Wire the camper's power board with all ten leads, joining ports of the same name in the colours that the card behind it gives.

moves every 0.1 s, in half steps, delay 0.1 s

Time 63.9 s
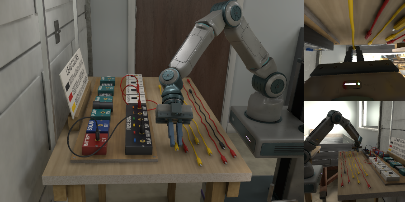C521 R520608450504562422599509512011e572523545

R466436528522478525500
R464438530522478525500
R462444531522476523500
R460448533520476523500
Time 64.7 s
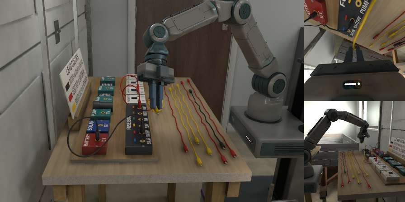C521 R504585464501584446582530549011e577520540

R449480545520478523500
R449486545520478523500
R449490545522478525500
R449494545522478525500
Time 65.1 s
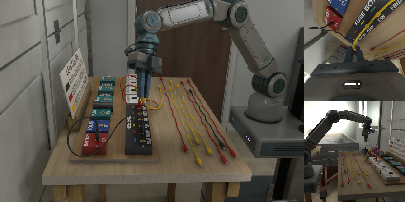C521 R494580474494591459567534566011e574523539

R449496545522478525500
R449498547522478525500
R451498545522478525500
R451496545522478525500
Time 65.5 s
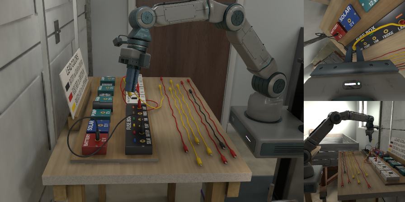C521 R483579483483595472549532581011e572525538

R451496545520476523500
R451498545520476523500
R451500547522478525500
R453506545522478525500
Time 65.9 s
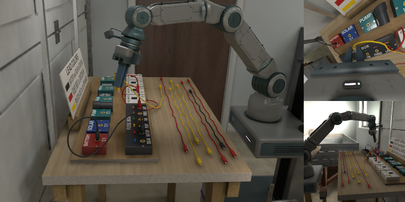C521 R473578493471594483529526592011e570527539

R455512545522478525500
R457524543522478525500
R462534539520478525500
R474548530520478525500
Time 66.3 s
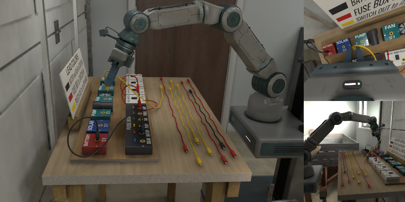C521 R463581502456590492510514598011e570526540

R483560521520480523500
R493568509515484517500
R498568504509492509500
R500544502
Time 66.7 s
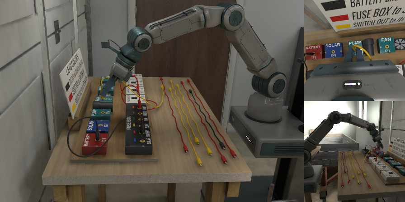C521 R459592507444583496495501600011e571525540

hold
R500500500500500500500
hold
R502502500
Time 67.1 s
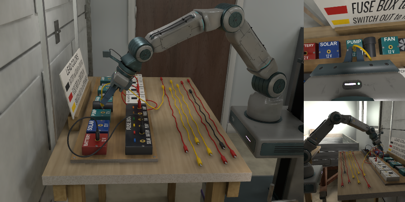C521 R459598507443582497494499600011e571526539

R502510500
R502520500
R500524500
R500518500
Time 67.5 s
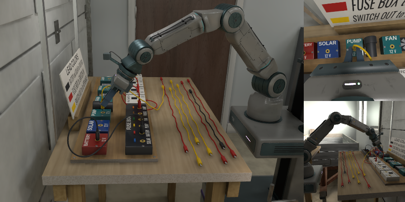C521 R459601507443582497494499600011e571526538

R500514500
R500514500
R500512500
hold
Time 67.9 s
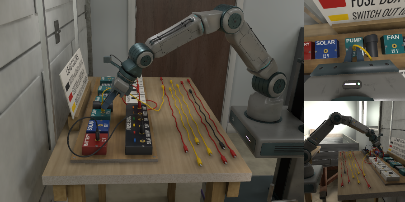C521 R459603507442582497494500600011e570527538

hold
R500516500
R500524500
R500528500
R500532500
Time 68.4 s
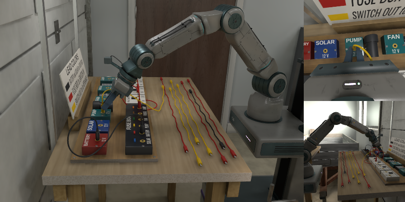C521 R459604507442581496494500600011e570527537

R500526500
hold
hold
R500512500
R500498500
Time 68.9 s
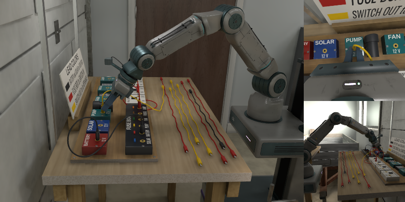C521 R459605507441581497494500600011e570527537

R500496500
hold
hold
R500496500500500500511
